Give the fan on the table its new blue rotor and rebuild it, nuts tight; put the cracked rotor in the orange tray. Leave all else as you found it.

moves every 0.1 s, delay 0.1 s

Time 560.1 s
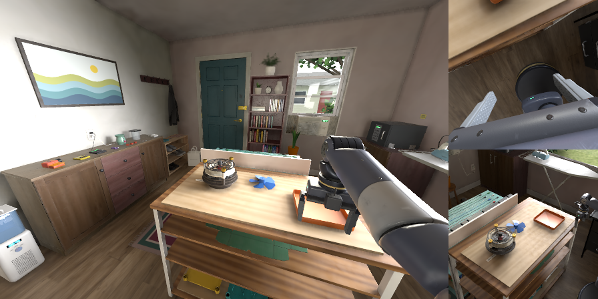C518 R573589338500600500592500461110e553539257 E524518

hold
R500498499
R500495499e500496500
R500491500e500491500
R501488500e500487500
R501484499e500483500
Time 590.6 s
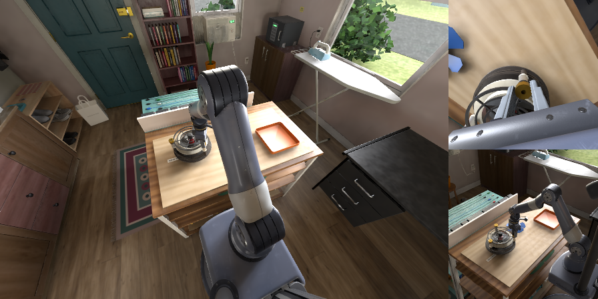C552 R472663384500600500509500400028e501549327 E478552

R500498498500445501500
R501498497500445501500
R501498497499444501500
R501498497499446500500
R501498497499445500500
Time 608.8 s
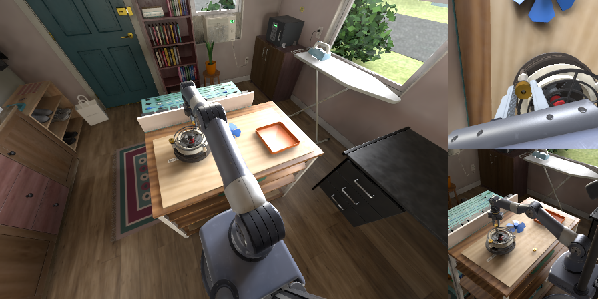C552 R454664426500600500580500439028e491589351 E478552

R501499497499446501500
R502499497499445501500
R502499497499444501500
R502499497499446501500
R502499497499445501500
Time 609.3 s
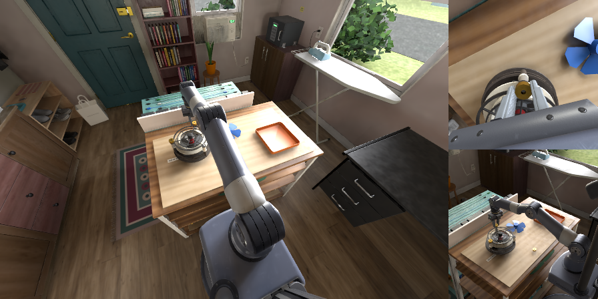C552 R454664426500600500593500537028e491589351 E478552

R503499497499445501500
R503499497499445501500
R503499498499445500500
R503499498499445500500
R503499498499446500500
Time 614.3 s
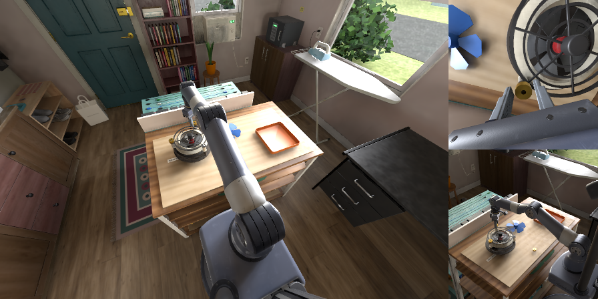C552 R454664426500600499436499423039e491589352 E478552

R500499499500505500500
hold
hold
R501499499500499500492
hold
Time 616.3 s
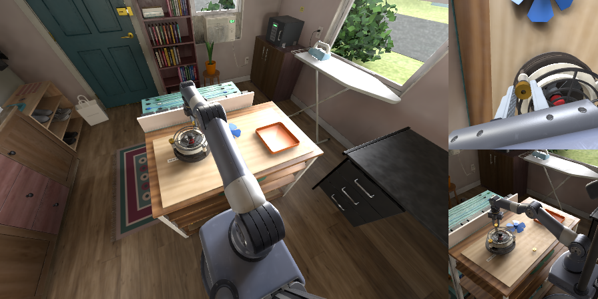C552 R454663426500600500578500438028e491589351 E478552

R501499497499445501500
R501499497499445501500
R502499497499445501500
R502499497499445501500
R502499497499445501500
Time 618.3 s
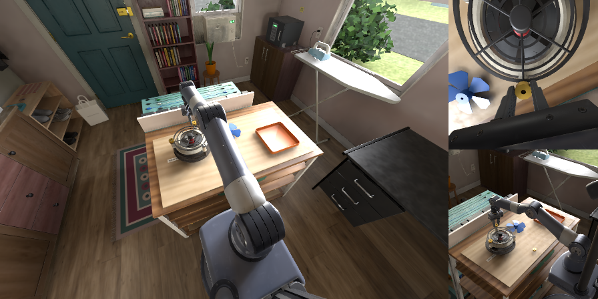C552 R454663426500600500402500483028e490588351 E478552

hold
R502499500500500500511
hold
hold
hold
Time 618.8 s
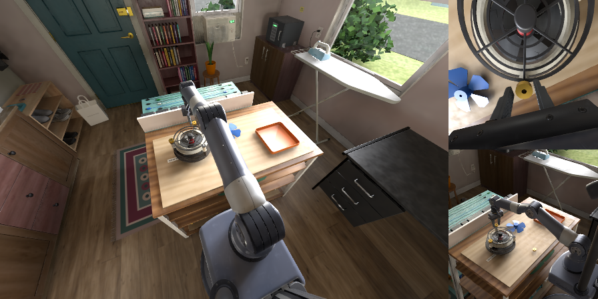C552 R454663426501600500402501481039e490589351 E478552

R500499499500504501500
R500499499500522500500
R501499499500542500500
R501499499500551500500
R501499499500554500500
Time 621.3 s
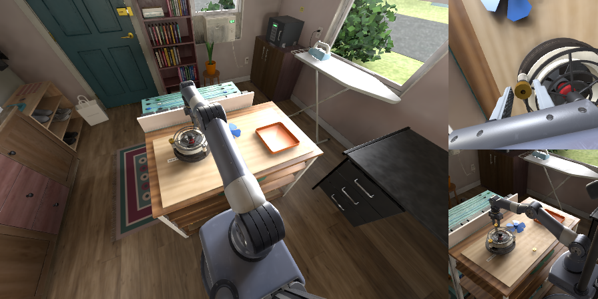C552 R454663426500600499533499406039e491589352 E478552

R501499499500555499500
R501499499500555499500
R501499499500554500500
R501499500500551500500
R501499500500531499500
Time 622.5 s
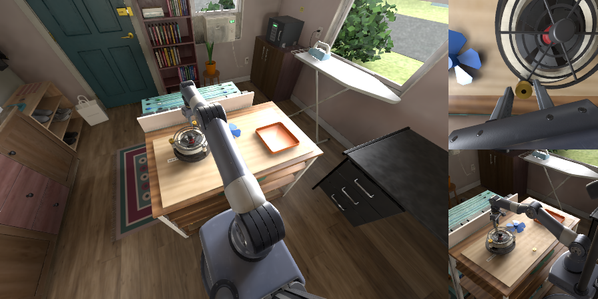C552 R454663426500600499424499435035e491589352 E478552

R501498499501500500492
R501499499500500500500
hold
R501499499500496500492
R501498499500478500500
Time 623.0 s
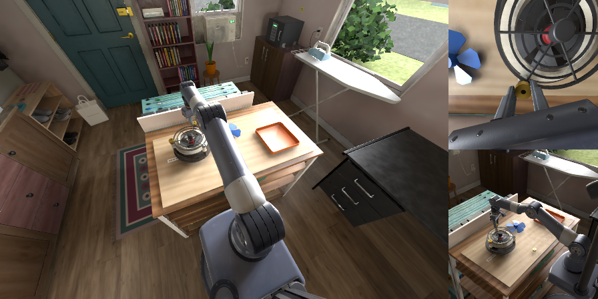C552 R454663426500600500424500435028e491588352 E478552

R501498499500459500500
R501498499500449501500
R501498499500445501500
R501498499500444501500
R501498499500445501500
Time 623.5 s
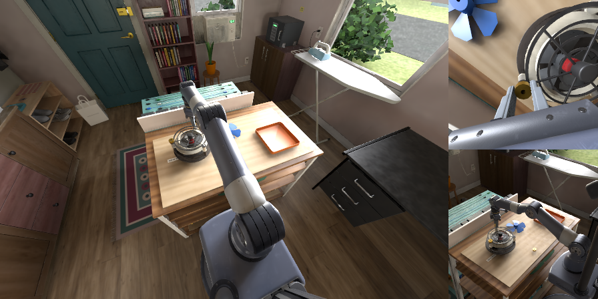C552 R454663426500600500498500400028e491589351 E478552

R501498498500446501500
R501498498499446501500
R501498498499445501500
R501498498499445501500
R501498498499445501500
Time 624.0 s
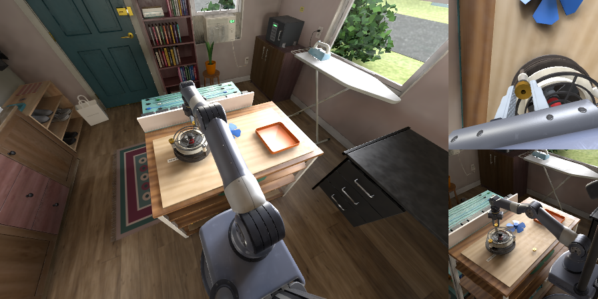C552 R454663426500600500585499447028e491589351 E478552

R502498498500445501500
R502498498500445501500
R502498498499445501500
R502498498499445501500
R502498498499445501500
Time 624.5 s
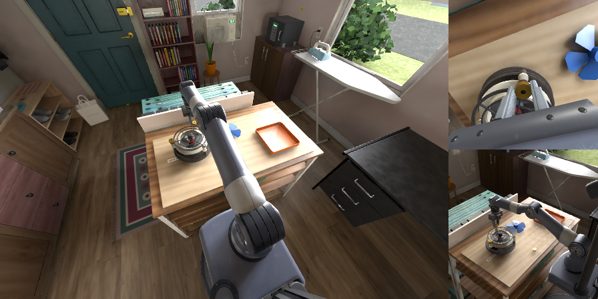C552 R454663426501600500589500546028e491589351 E478552

R502498498499446501500
R502498498499445501500
R502499498499445501500
R502499498499444501500
R502499498499445501500
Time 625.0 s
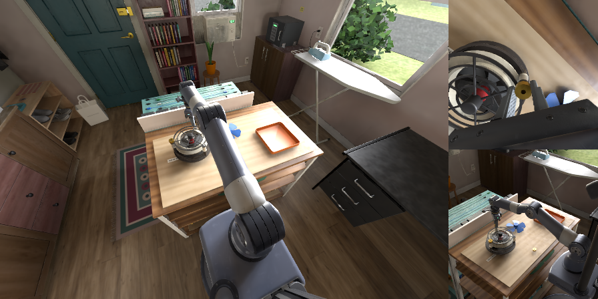C552 R454663426501600500506500600028e490589351 E478552

R502498498499445501500
R502498499499445501500
R502498499499445501500
R502498499500446501500
R502498499500445501500
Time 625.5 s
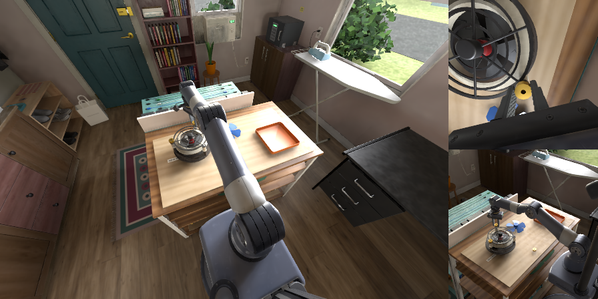C552 R454663426500600499424500565028e490589352 E478552

R502499499500445501500
R502499499500450501500
R502499499500470501500
hold
hold
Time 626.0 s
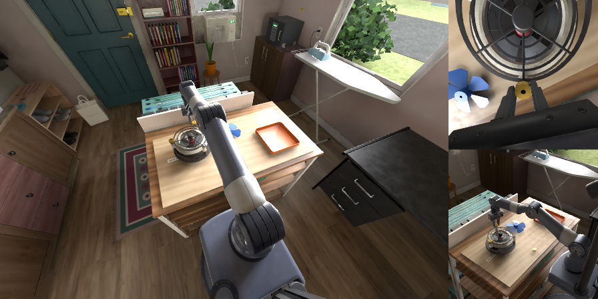C552 R454663426501600500402500481028e491589351 E478552

hold
R502499499500500501511
hold
hold
hold
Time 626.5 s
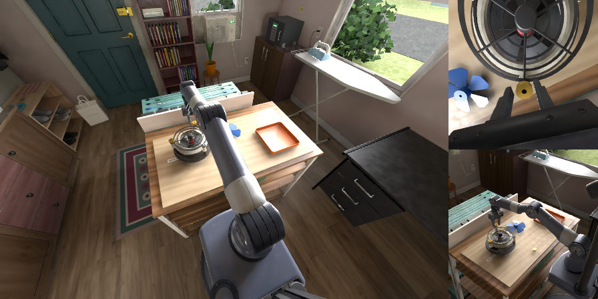C552 R454663426500600500402500481039e491588351 E478552

R500499499500512500500
R500499499500532499500
R501499499500546499500
R501499499500551500500
R501499500500553500500
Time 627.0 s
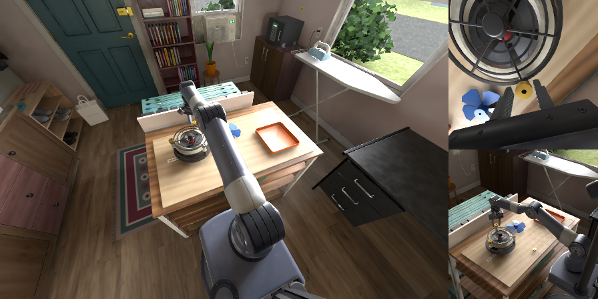C552 R454663426500600500405501532039e490589351 E478552

R501499500500552499500
R501500499500553499500
R501499499500553500500
R501499499500553500500
R501499499500553499500
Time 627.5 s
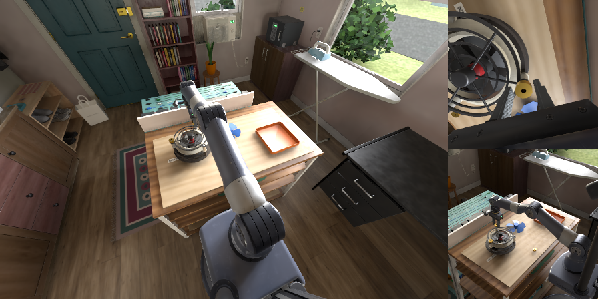C552 R454663426500600499465501594039e491589352 E478552

R500499499500553499500
R500499499500553500500
R501499499500553500500
R502499499500553499500
R501499499500553499500
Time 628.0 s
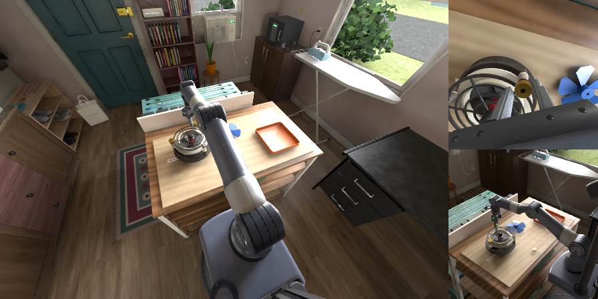C552 R454663426500600499559501581039e491589352 E478552

R500499499500551500500
R501499499500539500500
R501499499500518500500
hold
hold
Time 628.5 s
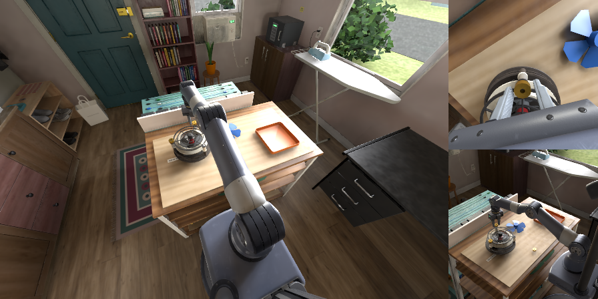C552 R454663426500600499598500518039e491589352 E478552

hold
R501499500500500500492
hold
R501500499500500500492
hold
R502500499500500500492
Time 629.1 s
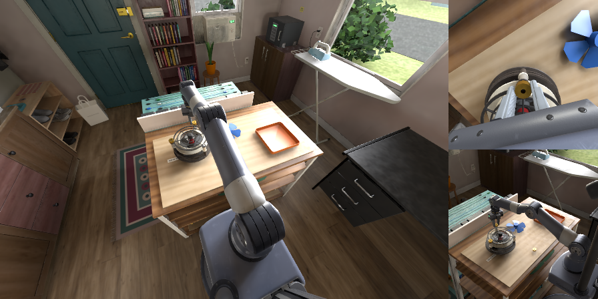C552 R454663426500600499598500518029e490589352 E478552

hold
R502500499500500500492
hold
R502500499500490500500
R502499499500472500500
R502499499500459500500
R502499499500454501500
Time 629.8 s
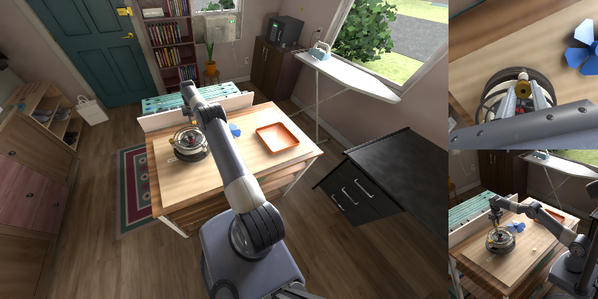C552 R454663426500600499593500537028e491589352 E478552

R502499499500452501500
R502498499500453501500
R502498498500453501500
R502498498500452501500
R502498498499452501500
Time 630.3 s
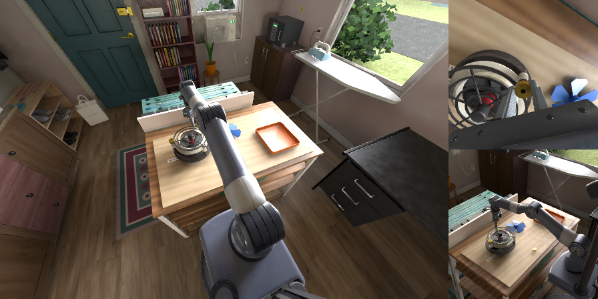C552 R454663426501600500532500595028e491589351 E478552

R502498499499451501500
R502497499499453501500
R501497499500454501500
R501498499500465500500
R501499499500483500500
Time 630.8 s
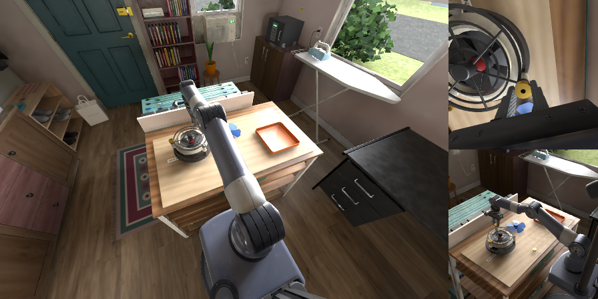C552 R454662426500600499455501589028e491589351 E478552

hold
hold
R502498499500500500500
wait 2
R501493499
R501487498
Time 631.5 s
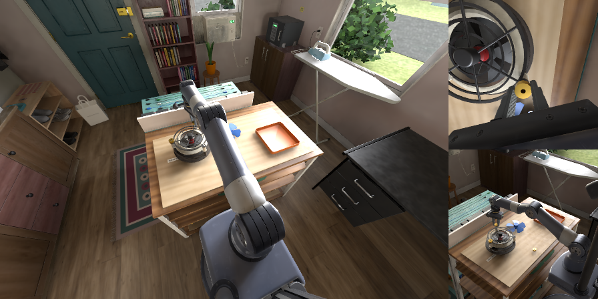C552 R454662426500600499435501576028e491589352 E478552

R500481498500501500500
R497479496500503500500
R487483489500510500500
R477489480500518500500
R467495472500526499500
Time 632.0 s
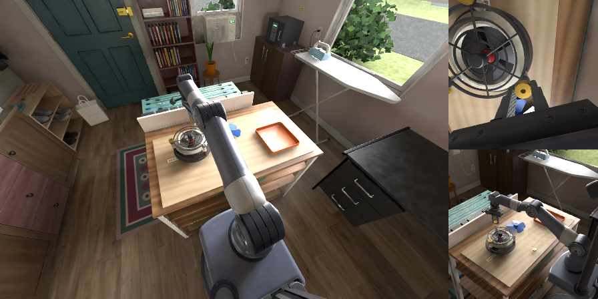C552 R451654424500600499441501580028e490585350 E478552

R461499467500531499500
R456500464500534500500
R456500464500535500500
R457500464500534500500
R458501465500534500500
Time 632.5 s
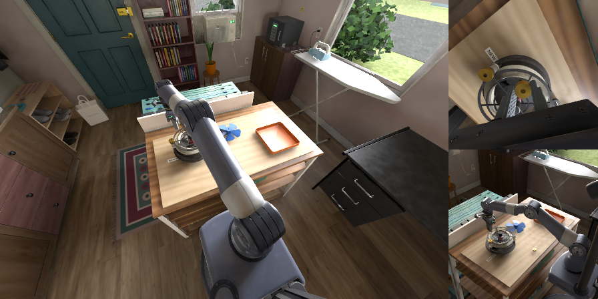C552 R430653406501600499494501600028e479578340 E478552

R458500465500534500500
R459501466500533500500
R463505469500530500500
R470512474500525500500
R481522483500517500500
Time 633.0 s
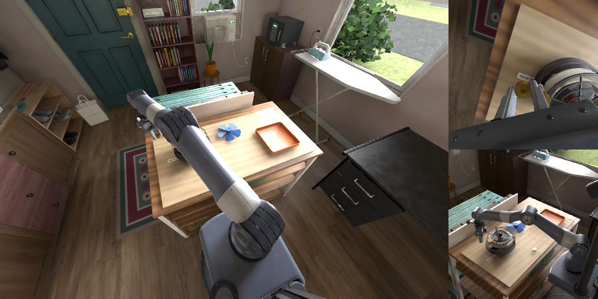C552 R408655388501600499552500585028e468580331 E478552

R492531492500508500500
R499537497
R501538499
R502539500500500501500
R502539500
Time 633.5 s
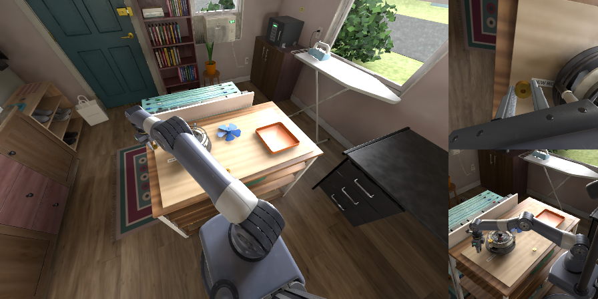C552 R402673383501600499566500576028e463589331 E478552

R502540499
R501537499
R501531500
R501521500
R502512500
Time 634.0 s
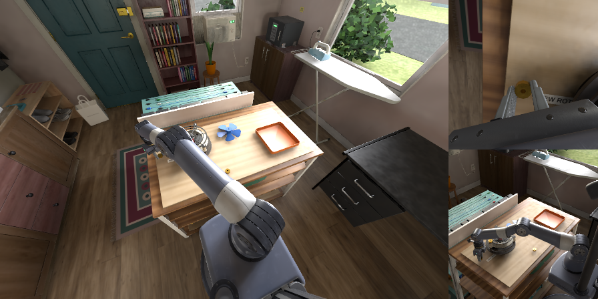C552 R402692383501600499566500575028e461600333 E478552

R502506499
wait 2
R501501499
hold
R501502499
R501503499
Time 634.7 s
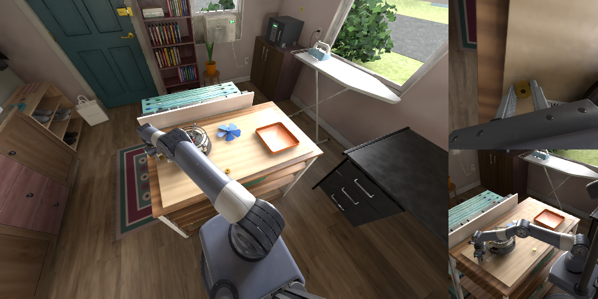C552 R402697383500600499566500575028e460603333 E478552

hold
hold
hold
R501502499
R501501499
R501500499500500500517
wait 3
R501496500
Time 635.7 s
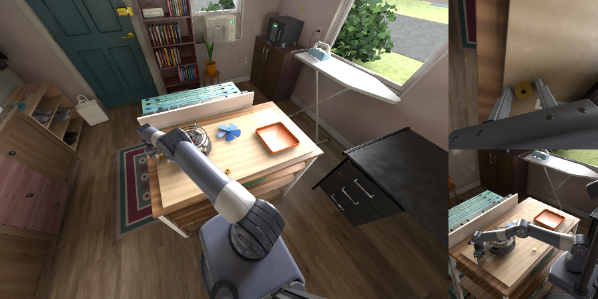C552 R402697383501600499566500575045e460603333 E478552

R501488500
R501479500
R501466500
R502458499
R501453499
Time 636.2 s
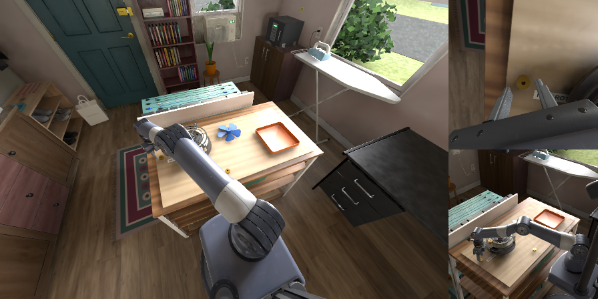C552 R402689383500600499566500575045e461597332 E478552

R501454499
R501453500
R502454500500502500500
R504462500500510500500
R507471501500520500500
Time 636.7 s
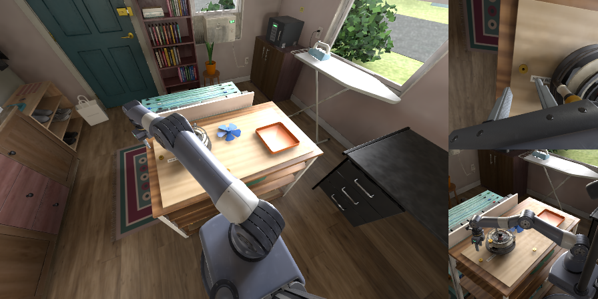C552 R402664383500600500567500575045e464584330 E478552

R511483502500533499500
R514493502500544499500
R515498503500550500500
R516499503500552500500
R516499503500551500500
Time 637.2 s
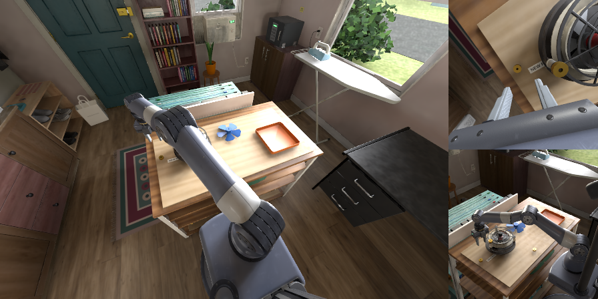C552 R408656385500600499600500508045e468577329 E478552

R516499503500553500500
R515498502500552500500
R516499503500552499500
R516499503500552499500
R516499503500552500500
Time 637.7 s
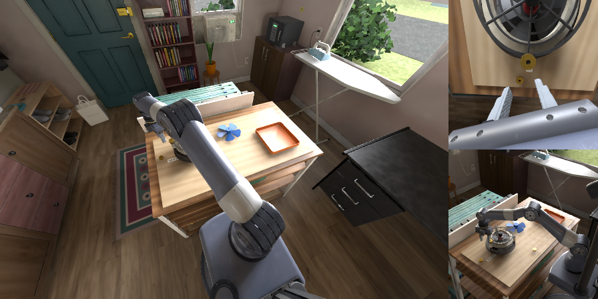C552 R415656386500600499569499428045e473572330 E478552

R516499503500552500500
R516499503500552499500
R515499503500550499500
R514499502501546499500
R511499501501535500500
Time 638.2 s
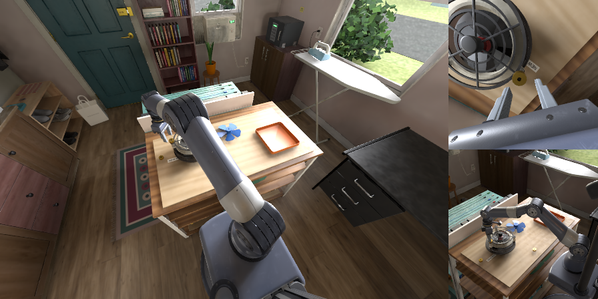C552 R424656389500600499470499404045e477568331 E478552

R508499501500523500500
R505499501500511500500
R502499500500503500500
hold
hold
R500503498
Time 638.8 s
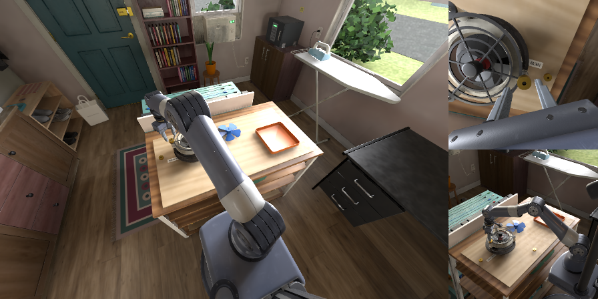C552 R427656389500600500444500417045e479566331 E478552

R500508498
R501513498
R501515498
R501512499
R501508499
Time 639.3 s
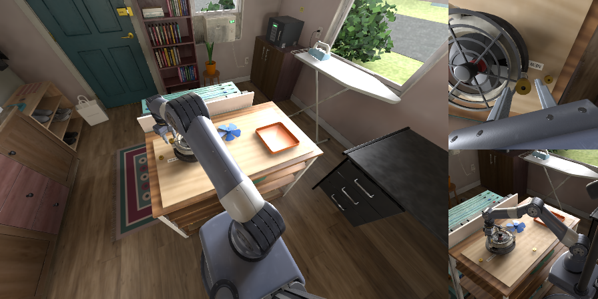C552 R426660389500600499444500417045e478568331 E478552

hold
hold
R501499500501500500492
hold
hold
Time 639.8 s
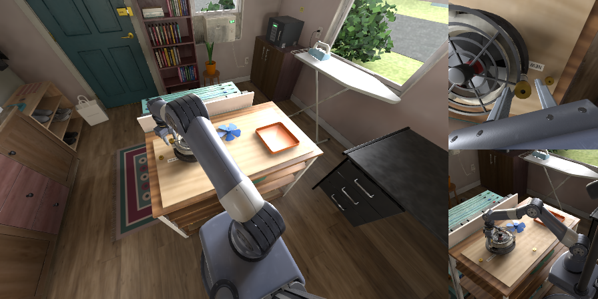C552 R426664389500600500444500417043e477569332 E478552

R501499499500500500492
hold
R501499499500500501492
hold
R501499499500500500492
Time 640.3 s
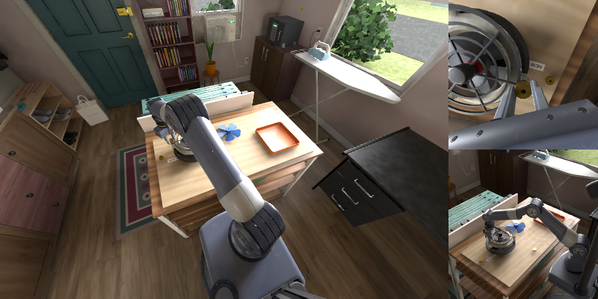C552 R426664389500600500444501417030e477569331 E478552

hold
hold
R501499499499494500500
R501499499499486500500
R501499499500475500500
R501499499500464500500
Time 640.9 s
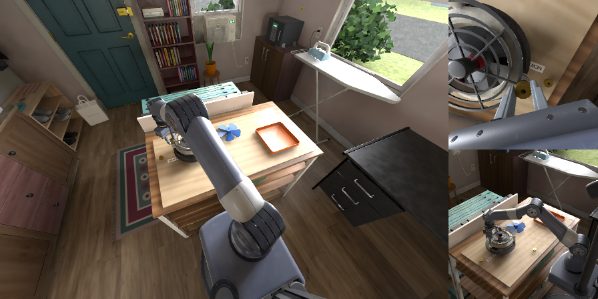C552 R426664389500600500457500410029e477569332 E478552

R501499498500454500500
R501499498499448501500
R501499498499446501500
R501499498499446500500
R501499498499445500500
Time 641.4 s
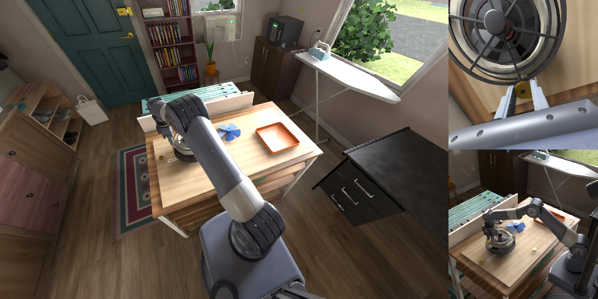C552 R426664389500600500545500411029e477569332 E478552

R501499498499445500500
R501499498499444500500
R501499498499446500500
R501499498499445500500
R501499498499446500500
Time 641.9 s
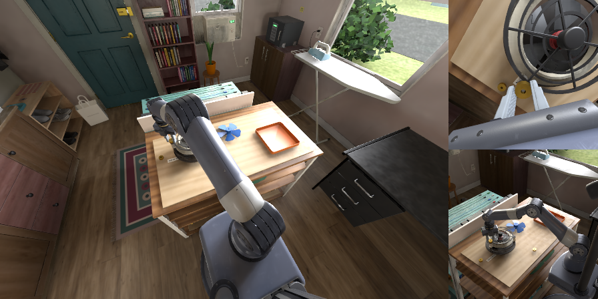C552 R426663389500600500599500483029e477569332 E478552

R502499498499444500500
R502499498499444500500
R502499498499445500500
R502499498499445500500
R502499498499446500500
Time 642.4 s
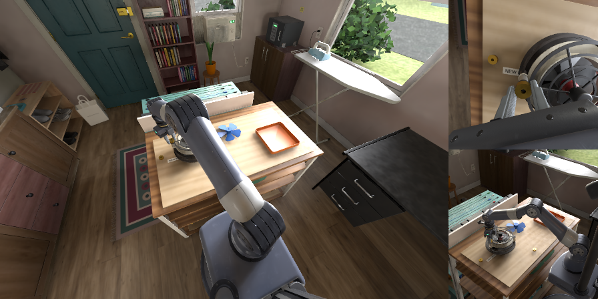C552 R426663389500600500557500582029e477569332 E478552

R502499498499445500500
R502499498499445500500
R502499498499446500500
R502499498499444500500
R502499498499445500500
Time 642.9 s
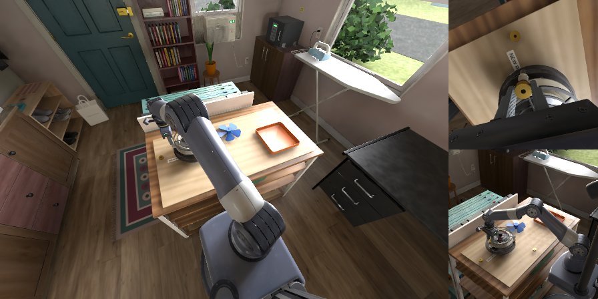C552 R426663389500600501459500591029e477569331 E478552

R502499499499446500500
R502499499499445500500
R502499499500445500500
R502499499500445500500
R502499499500447500500
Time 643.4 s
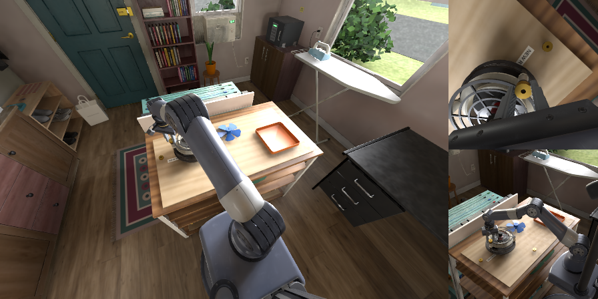C552 R426663389500600500401500512029e477569331 E478552

R502499499500451500500
R501499499500469500500
R501499499500489500500
hold
hold
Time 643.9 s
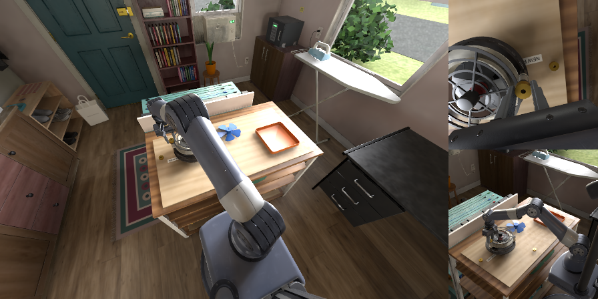C552 R426663389500600500410500455029e477569331 E478552

R501499499500500500510
hold
hold
hold
R502499500500504500500
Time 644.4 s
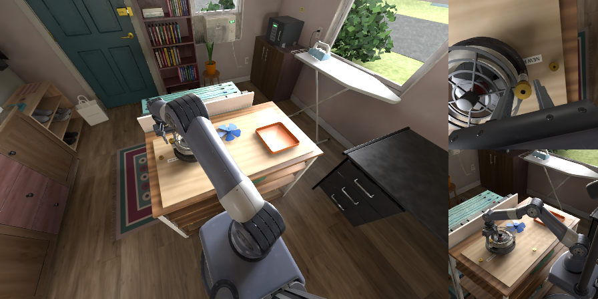C552 R426663389500600500411500455039e477569332 E478552

R502499500500522500500
R501499499500542500500
R501499499500551500500
R501499499500554500500
R501499500500555500500
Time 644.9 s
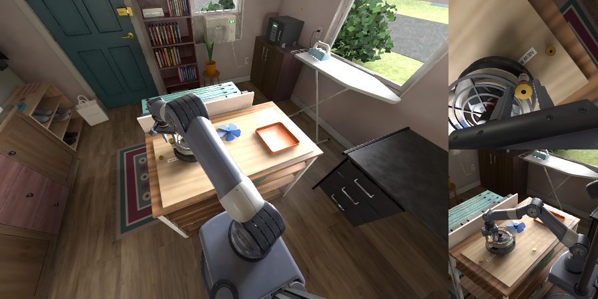C552 R426663389500600500400500506039e477569332 E478552

R501499500500555500500
R501499499500555500500
R502499499500556500500
R501499499500555500500
R501499500500555499500
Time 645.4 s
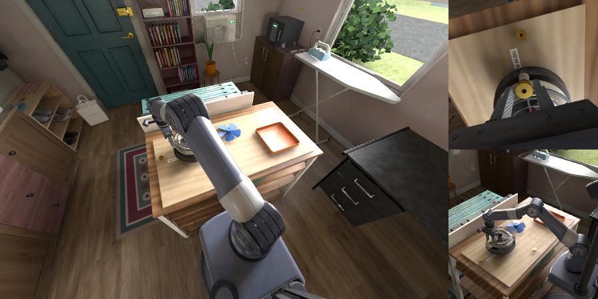C552 R426663389500600500464500593039e477569332 E478552

R501499500500555499500
R501499499500555500500
R502499499500555500500
R502499499500555500500
R501499500500555500500
